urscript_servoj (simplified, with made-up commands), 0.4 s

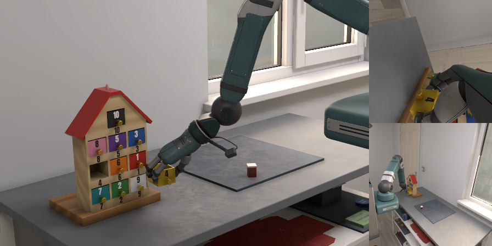R joints -49 49 115 -34 -48, 451 423 103, 58 -2 -81, 8 100 3, 47, tips 15 14 124, 21 76 125, 4 77 125. Torso joints 789. Base. Camera -755 1270 638, 77 -58 -26, -61 -79 -3
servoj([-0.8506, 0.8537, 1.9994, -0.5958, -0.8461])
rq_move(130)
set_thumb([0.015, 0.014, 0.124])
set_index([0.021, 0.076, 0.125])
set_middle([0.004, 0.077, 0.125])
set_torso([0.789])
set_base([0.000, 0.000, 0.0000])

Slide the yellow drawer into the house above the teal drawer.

servoj([-0.9706, 0.8930, 1.7596, -0.3998, -0.8478])
rq_move(168)
set_thumb([0.015, 0.028, 0.122])
set_index([0.021, 0.067, 0.124])
set_middle([0.004, 0.072, 0.124])
set_base([0.000, 0.000, 0.0002])
